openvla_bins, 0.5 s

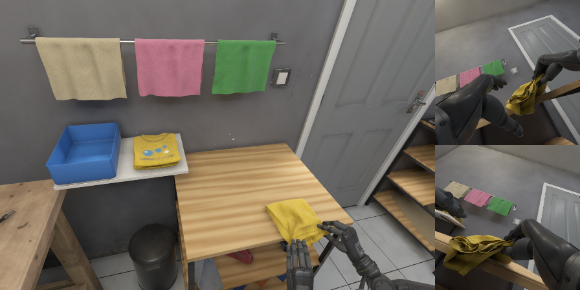R 376 300 807, -63 -23 74, -2 -95 -31, 0, tips 14 38 126, 22 55 127, 1 50 126, -13 47 121, -28 49 110. L 276 375 747, 16 -31 94, 2 95 31, 96, tips 15 12 123, 21 -106 124, 4 -106 126, -12 -107 122, -28 -103 103. Base. Camera 731, 6 -81 -58

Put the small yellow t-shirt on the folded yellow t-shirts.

128 128 128 128 128 128 0 128 128 128 128 128 128 128 128 128 128 128 128 128 128 128 127 123 143 127 128 128 255 128 128 128 128 128 128 128 128 128 128 128 128 128 128 128 128 128 128
